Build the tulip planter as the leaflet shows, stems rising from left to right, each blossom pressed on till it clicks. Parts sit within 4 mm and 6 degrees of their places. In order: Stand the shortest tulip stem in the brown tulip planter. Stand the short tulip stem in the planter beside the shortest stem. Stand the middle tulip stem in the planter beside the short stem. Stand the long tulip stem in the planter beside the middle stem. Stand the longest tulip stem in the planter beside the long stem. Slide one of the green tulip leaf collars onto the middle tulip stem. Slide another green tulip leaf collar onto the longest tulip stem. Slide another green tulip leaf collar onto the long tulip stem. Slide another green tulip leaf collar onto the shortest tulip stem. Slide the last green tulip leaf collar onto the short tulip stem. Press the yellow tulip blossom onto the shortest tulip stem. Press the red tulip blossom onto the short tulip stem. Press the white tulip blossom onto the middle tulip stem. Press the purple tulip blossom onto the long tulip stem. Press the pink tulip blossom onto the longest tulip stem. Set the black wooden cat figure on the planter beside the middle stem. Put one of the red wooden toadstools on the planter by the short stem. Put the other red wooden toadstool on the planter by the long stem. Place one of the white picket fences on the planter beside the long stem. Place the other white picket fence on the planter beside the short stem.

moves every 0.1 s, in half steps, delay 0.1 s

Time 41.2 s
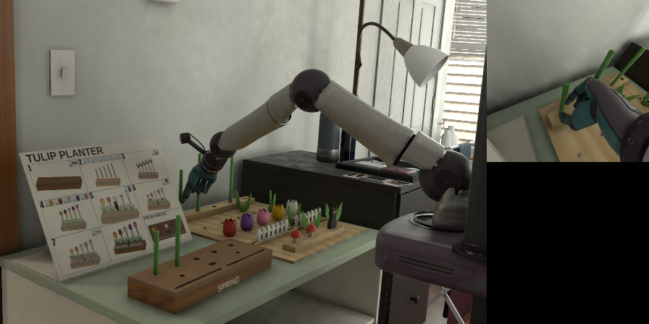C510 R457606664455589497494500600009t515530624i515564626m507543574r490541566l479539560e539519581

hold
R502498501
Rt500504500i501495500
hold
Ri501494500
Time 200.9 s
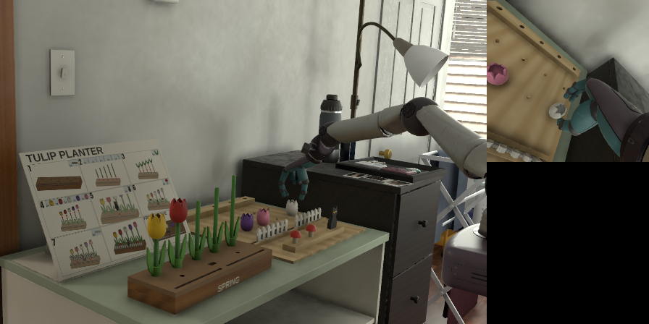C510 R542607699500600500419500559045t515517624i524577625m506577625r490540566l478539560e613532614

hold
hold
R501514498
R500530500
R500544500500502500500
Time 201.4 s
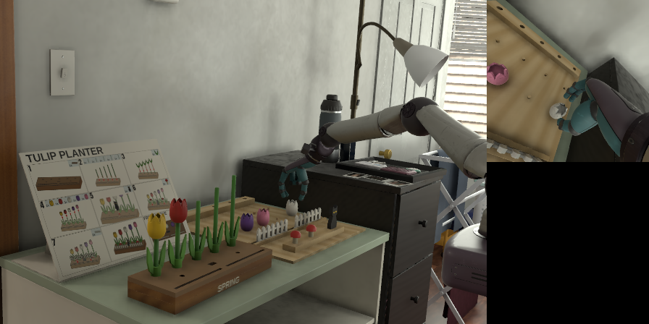C510 R542610700500600500419500559045t515517624i524577625m506577625r490540566l478539560e613533615

R501544498
R501532498
hold
hold
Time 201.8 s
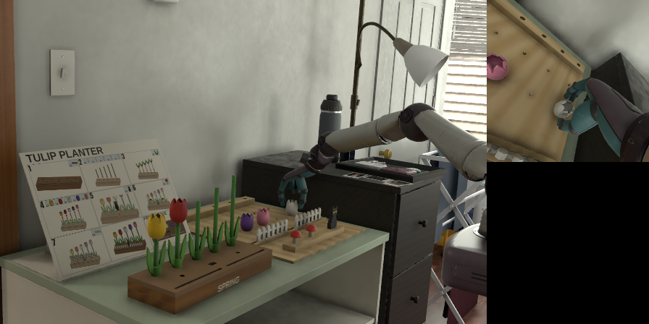C510 R542615700500600499420500560045t515517624i524577625m506577625r490540566l478539560e613536615

Rt500505500i500495500m500495500
hold
Ri500495500m500495500
Rt500503500i500495500m500495500
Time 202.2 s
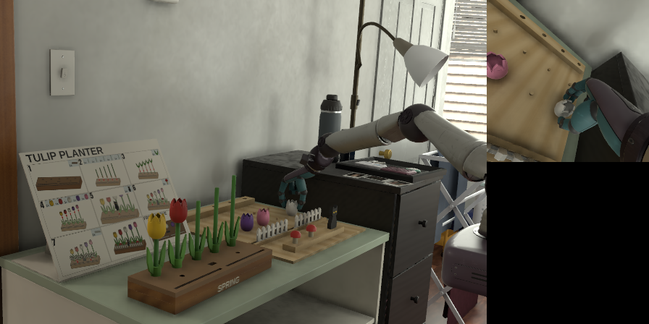C510 R542615700500600500420500560036t515521624i524572625m506572625r490540566l478539560e613537615

Rt500503500i500495500m500495500
Rt500503500i500495500m500495500
Rt500506499i500497499m500498499
Rt502519495i499492497m500493497r500500498l501500498
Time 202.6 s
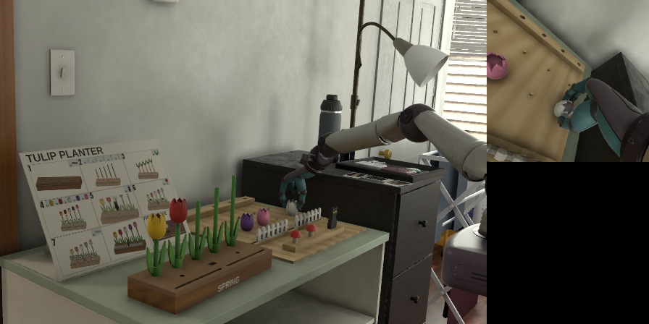C510 R542615700500600500420500560032t515521624i524569626m506569625r490540566l478539560e612537615

Rt503531490i498486496m499488495r500500497
Rt503533488i498484495m499486494l501500497
Rt503532489i498482495m499484494r500500497
R501492498r500500497l500500498
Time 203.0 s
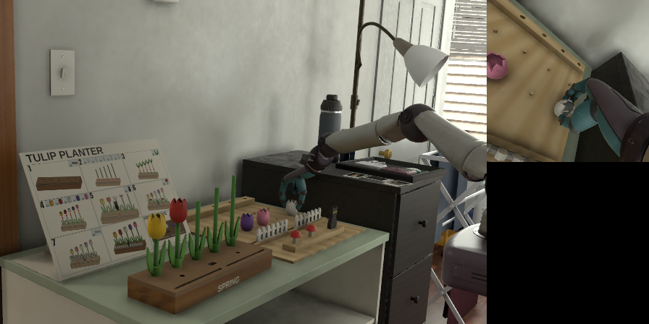C510 R542615700500600500420500560029t515524624i524568625m506568625r490540562l479539556e613537615

R501486498t502524493i498485496m500487496r500500497l500500498
R501478498t502523494i498487497m500490497r500500497l500500498
R501478496l500501498
R501482496t502523493r500501497l500501498
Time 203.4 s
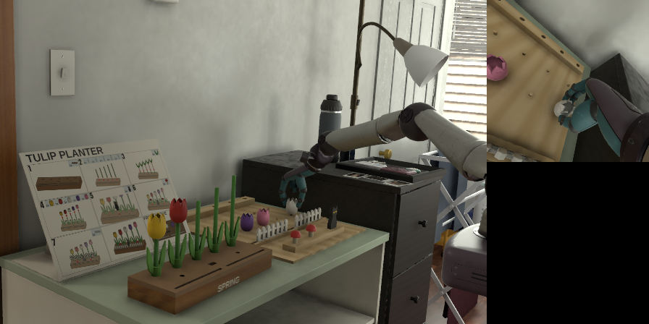C510 R542612700500600500420500560029t515524624i524568626m506568625r490540559l479540554e613535615

hold
R503494499m500489496l500501498
Rr499501499
hold
hold
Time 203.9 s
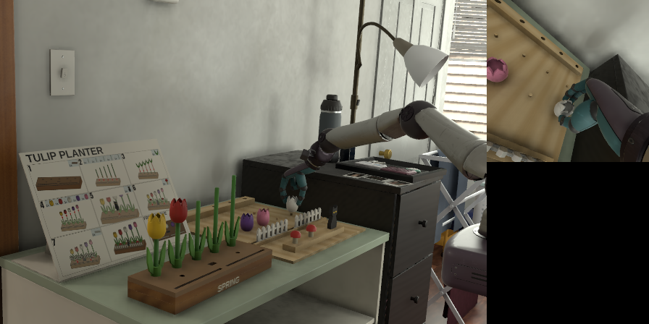C510 R542612700500600500420500560029t515524624i524568626m506568625r490542557l478541551e613534615

R491484482r500502499l500501499
R482470466
R465452437
R453444416500498500500
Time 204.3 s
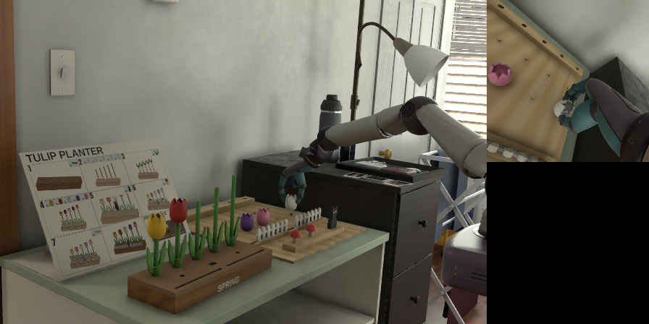C510 R540608695500600500420500560029t515524624i524568626m506568625r490543556l478542551e613529613

R442438399
R438438392t502525493i498486496
R437440389t503528491i498485495m499487495
R438440387t503531489i498483495m499485494
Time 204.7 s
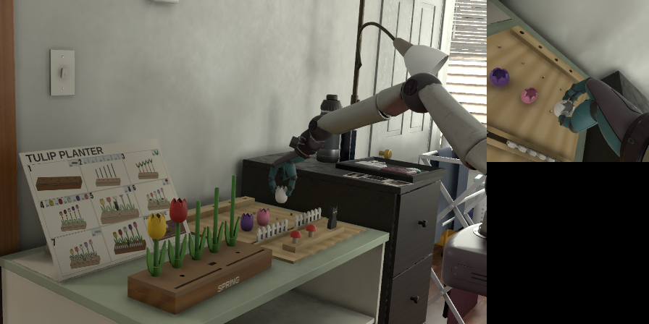C510 R529598678500600500419500559029t515524624i524568626m506568625r490543556l478542551e609513603

R438440387500498500500t503533488i498482494
R438442387t503529490i498484495m500486494
R438444387t502523493i498488496m500490496
R438444385
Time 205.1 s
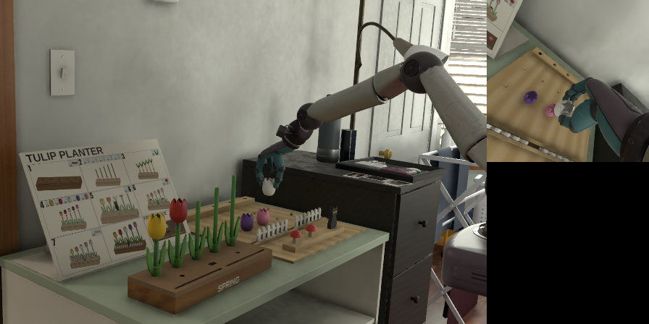C510 R519589659500600500419500559029t515524624i523568625m506568625r490543556l478542551e604502591

R438446385
R439446383500498500500
R441450384
R442450382
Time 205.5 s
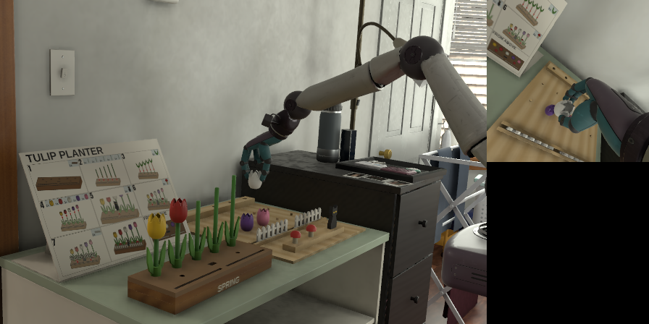C510 R508580640500600500419500558029t515524624i523569625m506568625r490543556l478542551e599495578

R442454382
R442456380500498500500
R442458380
R443458378
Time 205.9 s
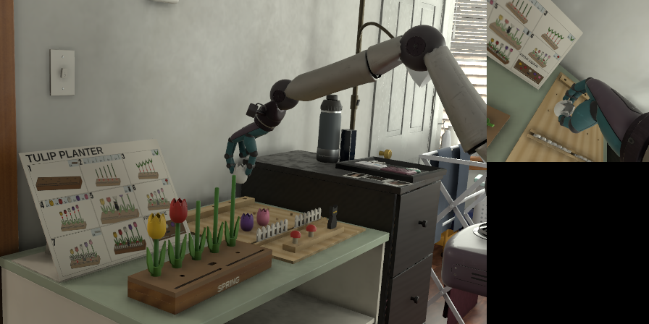C510 R496572617500600500418500557029t515524624i523569625m506568625r490543556l478542551e596491566

R443460378498498499500
R446462377
R448464376500498500500
R451468373500498500500
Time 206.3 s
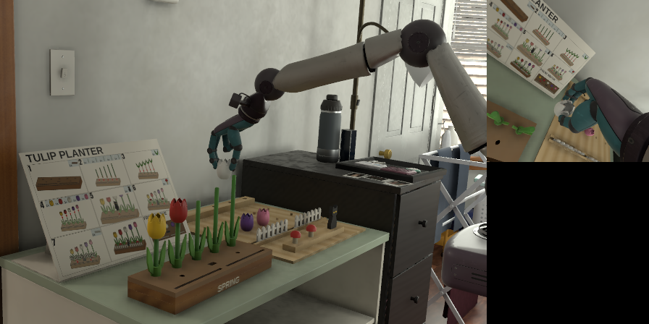C510 R488566599500600500418500557029t515524624i523569625m506568625r490543556l478542551e592489555

R456474370
R461480370500498500500e484502450
R468492366500496500500
R476504369
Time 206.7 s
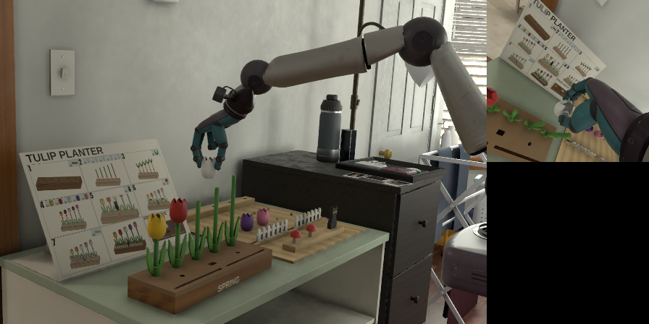C510 R480563574500600500417500555029t515524624i523569625m506568625r490543556l478542551e590489546

R485520387
R493532411
R498532446
R500528475
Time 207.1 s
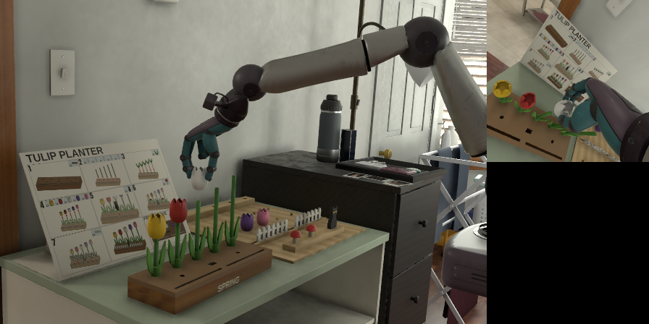C510 R478568559500600500416500555029t515524624i523569625m506568625r490543556l478542551e588490538

R502518494499498502500
R504512501
hold
hold
